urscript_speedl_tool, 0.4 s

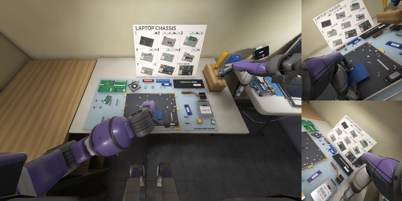R 334 339 280, 0 100 0, -33 0 94, 96, tips 15 -12 123, 21 106 124, 4 106 125, -13 107 122. L 9 509 205, 12 99 0, 0 0 -100, 30, tips 16 -16 108, 16 -78 109, 6 -44 63, -10 -42 56. Base. Head 0 60. Camera 544, 0 87 50, 100 0 0

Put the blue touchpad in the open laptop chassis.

speedl(in_tool([0.000, 0.000, 0.000, 0.00, 0.00, 0.00]), a=5) # right
rq_move(0) # right
set_thumb([0.000, 0.000, 0.000]) # right
set_index([0.000, 0.000, 0.000]) # right
set_middle([0.000, 0.000, 0.000]) # right
set_ring([0.000, 0.000, 0.000]) # right
speedl(in_tool([0.046, -0.004, 0.053, 0.00, 0.00, 0.00]), a=5) # left
rq_move(216) # left
set_thumb([0.000, 0.000, 0.000]) # left
set_index([0.000, 0.000, 0.000]) # left
set_middle([0.000, 0.000, 0.000]) # left
set_ring([0.000, 0.000, 0.000]) # left
set_base([0.000, 0.000, 0.000])
set_head([0.00, 0.00])
